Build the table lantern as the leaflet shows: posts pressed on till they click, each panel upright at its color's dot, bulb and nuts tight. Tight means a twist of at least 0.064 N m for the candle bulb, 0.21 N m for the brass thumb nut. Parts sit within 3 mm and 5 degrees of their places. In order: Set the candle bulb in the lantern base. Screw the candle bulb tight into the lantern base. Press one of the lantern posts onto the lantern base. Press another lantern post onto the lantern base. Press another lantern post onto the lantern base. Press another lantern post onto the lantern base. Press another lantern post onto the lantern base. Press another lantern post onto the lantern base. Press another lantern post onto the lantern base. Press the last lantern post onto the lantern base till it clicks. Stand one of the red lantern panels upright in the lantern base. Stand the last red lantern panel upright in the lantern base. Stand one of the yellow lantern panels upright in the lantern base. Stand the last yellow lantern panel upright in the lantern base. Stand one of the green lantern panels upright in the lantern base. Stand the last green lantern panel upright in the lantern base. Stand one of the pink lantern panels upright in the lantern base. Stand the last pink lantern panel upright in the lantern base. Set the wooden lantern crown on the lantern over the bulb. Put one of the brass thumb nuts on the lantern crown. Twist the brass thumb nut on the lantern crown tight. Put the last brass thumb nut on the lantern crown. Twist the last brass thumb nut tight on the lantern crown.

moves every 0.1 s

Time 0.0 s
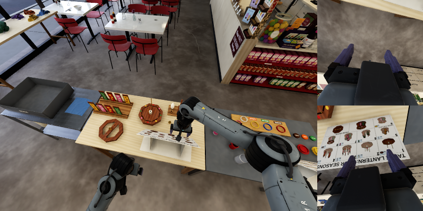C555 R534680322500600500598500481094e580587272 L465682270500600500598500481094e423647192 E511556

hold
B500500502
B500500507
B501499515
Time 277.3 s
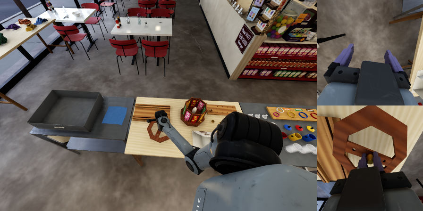C555 R505733355500600500520500402021e548656278 L458687205483598507540500592094e524648132 E434555

R520464533500496500500
R520465533500496500500
R522465532500496500500
R525465531500496500500
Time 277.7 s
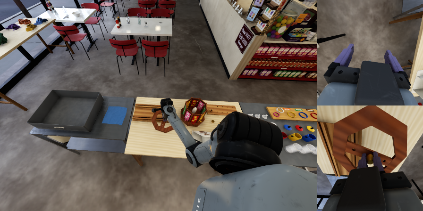C555 R515717369500600500527500404021e549656285 L458687205483598507540500592094e524648132 E434555

R527466529500495500500
R529467527500495499500
R533469525500496499500
R537471524500496500500
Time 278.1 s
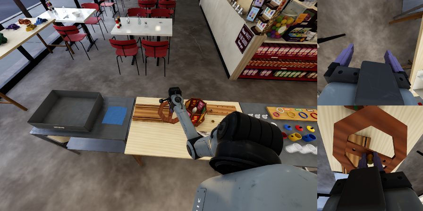C555 R529703381500600500534500406021e551655293 L458687205483598507540500592094e524648132 E434555

R540475521500496500500
R543478518500496500500
R546483516500496500500
R548487514500496499500
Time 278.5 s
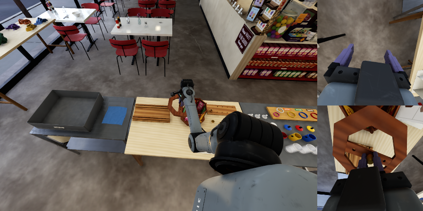C555 R549694389499600500540500408021e553653299 L458687205483598507540500592094e524648132 E434555

R549492512500495499500
R551496511500495500500
R551500511500496500500
R549504510500497499500
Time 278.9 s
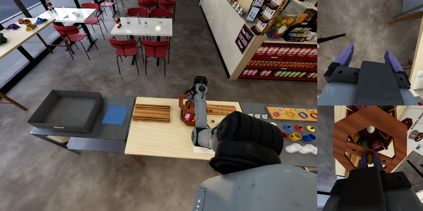C555 R571693394500600500546500411021e557651305 L458687205483598507540500592094e524648132 E434555

R541508508500498499500
R531510506501499500500
R516513503
R505514501
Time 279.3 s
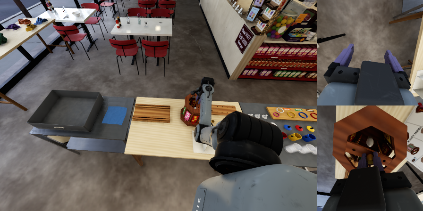C555 R582698396499600500548500412021e561650308 L458687205483598507540500592094e524648132 E434555

R500509500
R499503500
hold
hold
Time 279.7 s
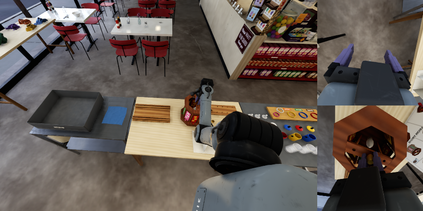C555 R582700396500600500547500412021e561650308 L458687205483598507540500592094e524648132 E434555

R500501500
R501502501500499500500
R501505501
R500506501
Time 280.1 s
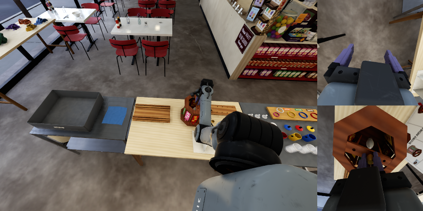C555 R582702396500600500548500412021e561650308 L458687205483598507540500592094e524648132 E434555

R500508500
R500510499
R500511500
R500509500
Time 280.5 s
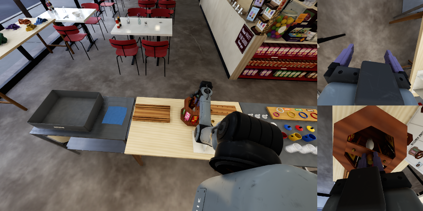C555 R582707396500600500548500412021e561650308 L458687205483598507540500592094e524648132 E434555

R500505500
hold
hold
R500501500500500500523
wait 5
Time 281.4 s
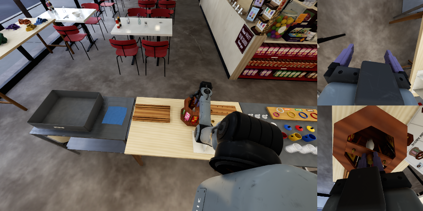C555 R582707396500600500548500412022e561650308 L458687205483598507540500592094e524648132 E434555

hold
hold
hold
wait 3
R500492500
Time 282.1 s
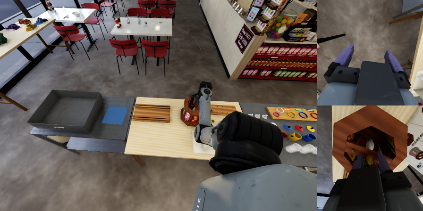C555 R582707396500600500548500412044e561650308 L458687205483598507540500592094e524648132 E434555

R500483500
R500476501
R500472500
R500474500
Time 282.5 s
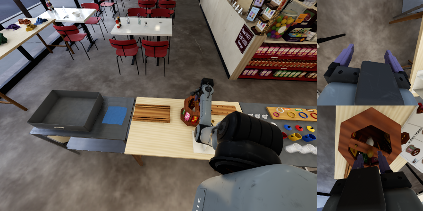C555 R582697396500600500548500412044e561650308 L458687205483598507540500592094e524648132 E434555

R500481500
R500490500
R500497500
hold
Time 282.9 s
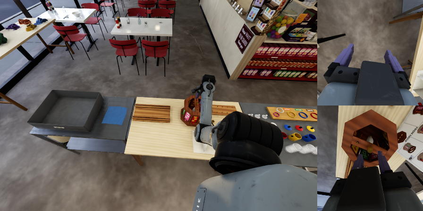C555 R582692396500600500548500412044e562650309 L458687205483598507540500592094e524648132 E434555

hold
B498500502
B490498508
B478495515
B466493523
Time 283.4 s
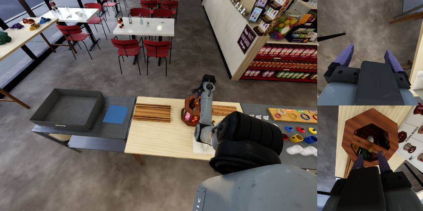C555 R581689399500600500548500412044e561646311 L457683207483598507540500592094e524645135 E434555

B457491530
B449489536
B443487540
B439486542
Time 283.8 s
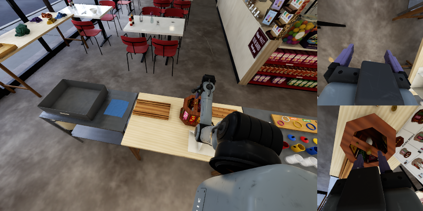C555 R581691396500600500549500413044e561648309 L457685204483598507540500592094e525647132 E434555

B438486543
B439486543
B442486541
B447488537
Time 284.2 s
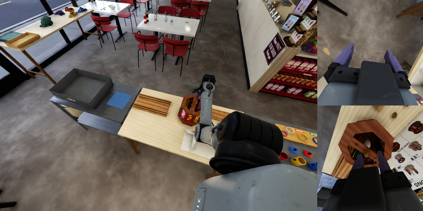C555 R581686395500600500548500413044e561643308 L457680204483598507540500592094e523642131 E434555

B454490532
R498500500 B463492526
B473494519
B484497511
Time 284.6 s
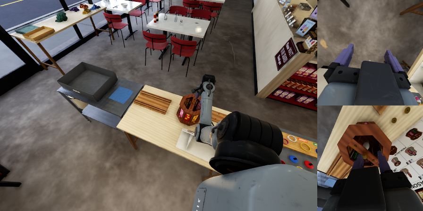C555 R581691395500600500549500413044e561649308 L458686203483598507539500592094e525648131 E434555

hold
hold
hold
hold
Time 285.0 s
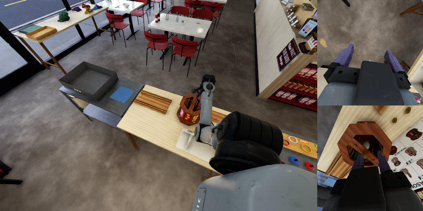C555 R582692396500600500547500412044e560649309 L455687206483598508541500591094e520648133 E434555

hold
hold
R510502495500499500500
R521505490500497500500
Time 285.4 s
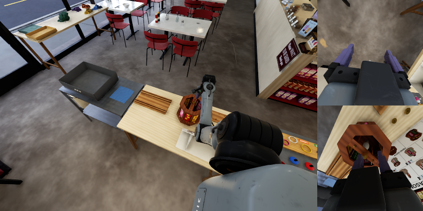C555 R583692395500600500548500412044e561649308 L455687206483598508541500591094e520648133 E434555

R533510484500494500500
R541514481500491500500
R543519478500490500500
R541523478500489500500
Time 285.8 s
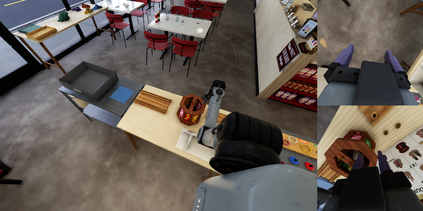C555 R600698387499600500558500419044e564650304 L455687206483598508541500591094e520648133 E434555

R536529478500489499500
R531535479500490499500
R523541481500490500500
R514546484500489500500
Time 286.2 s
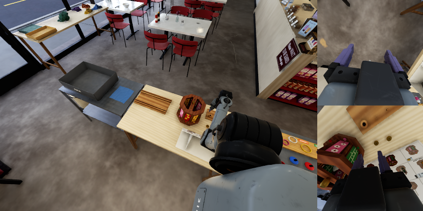C555 R614714378499600500571500429044e568651301 L455687206483598507541500591094e520648133 E434555

R505549485500489499500
R498549485500490499500
R495549486500490500500
R495548488501491500500
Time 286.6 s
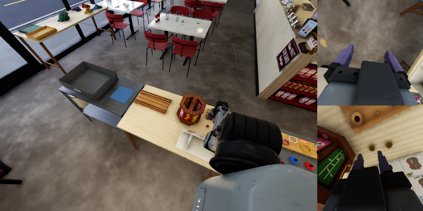C555 R614736371500600499581500442044e571651298 L455687206483598507541500591094e520648133 E434555

R498539492501494500500
R499527495500497500500
R500513499
hold
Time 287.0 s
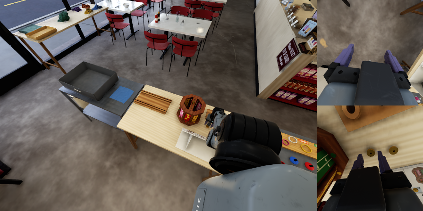C555 R613749369500600500585500447044e575649301 L455687206483598508541500591094e520648133 E434555

hold
R500500500
R500501500
R500506499
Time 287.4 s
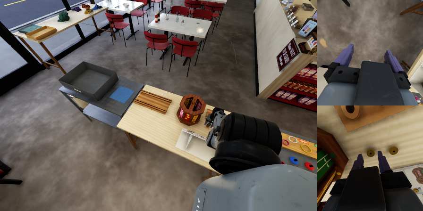C555 R613749369500600500585500447044e575649301 L455687206483598507541500591094e520648133 E434555

R501512499
R501515499
R501514499
R500509500
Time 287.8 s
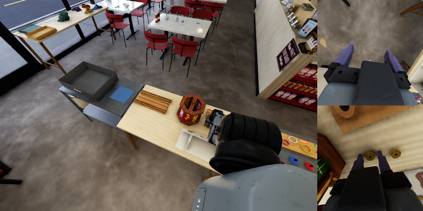C555 R614755368500600500585500447044e577647305 L455687206483598508541500591094e520648133 E434555

hold
hold
hold
R500494500
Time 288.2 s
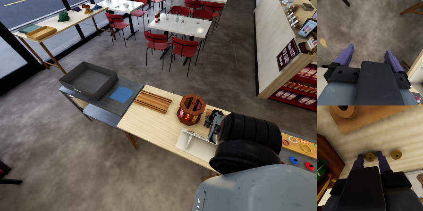C555 R614755368500600500585500447044e577647306 L455687206483598507541500591094e520648133 E434555

R500487501
R500484501
R500485500
R500491499
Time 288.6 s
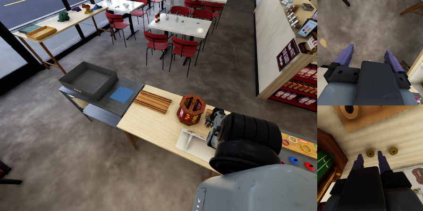C555 R614749368500600500585500447044e575649301 L455687206483598507541500591094e520648133 E434555

hold
hold
hold
R500507500
R500514500
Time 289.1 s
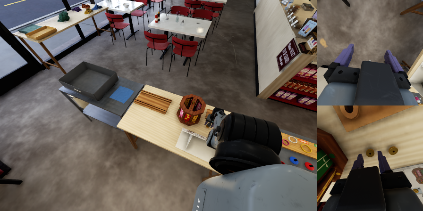C555 R614750368500600500585500447044e575649301 L455687206483598507541500591094e520648133 E434555

R500515500
R500514500
R500508500
R500502500
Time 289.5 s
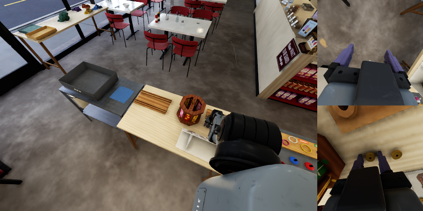C555 R614756368500600500585500447044e577647306 L455687206483598508541500591094e520648133 E434555

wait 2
R500500500500500500460
R500500500500500500460
R500500500500500500460
hold
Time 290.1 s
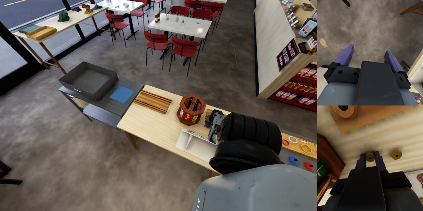C555 R614756368500600500585500447026e577647306 L455687206483598507541500591094e520648133 E434555

R500500500500500500470
hold
hold
R500500500
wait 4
R500490501
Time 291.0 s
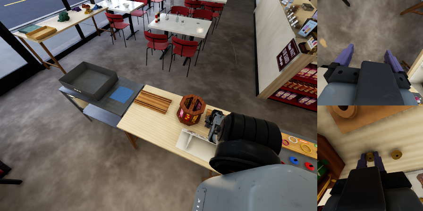C555 R614756368500600500585500447025e577647306 L455687206483598507541500591094e520648133 E434555

R501479502500499500500
R505470507500493500500
R509463514500486500500
R512461520500482500500
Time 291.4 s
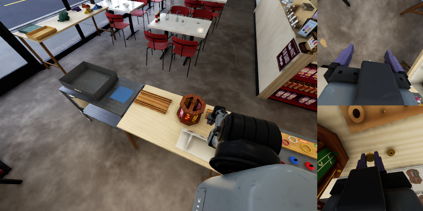C555 R616743372500600500590500456025e576649301 L455687206483598507541500591094e520648133 E434555

R512463523500482500500
R510465525500482500500
R509465526500481500500
R506466527500481500500
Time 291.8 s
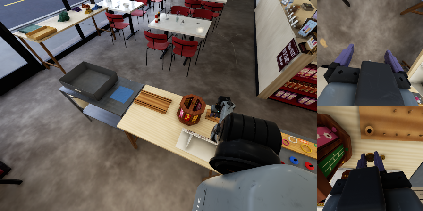C555 R620727382500600500599500484025e581645307 L455687206483598507541500591094e520648133 E434555

R502467529500482501500
R497467529500482501500
R492467529500481500500
R486470528500481500500
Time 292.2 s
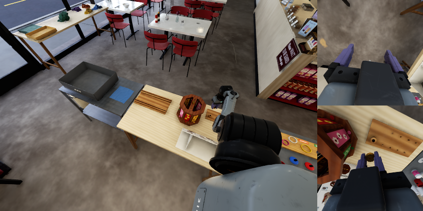C555 R619712395500600500599500513025e583639317 L455687206483598508541500591094e520648133 E434555

R481471527500482500500
R474474524500482500500
R469477520500481500500
R464481516500481500500
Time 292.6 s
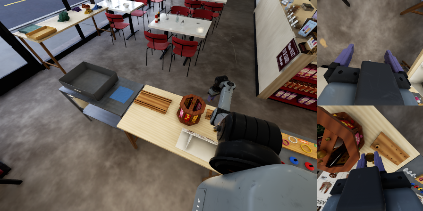C555 R608700406500600500591500541025e580635324 L455687206483598507541500591094e520648133 E434555

R461483513499482500500
R459487509499482501500e482500509
R458490505500482501500e481501506
R460492502500486500500e479504502
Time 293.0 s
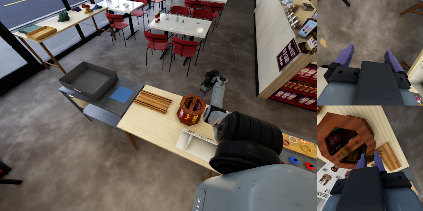C555 R591694410500600500576500565025e571636328 L455686206483598507541500591094e520648133 E434555

R464496500500491500500
R477502499500495501500
R490508499500496501500
R497506500500487500500
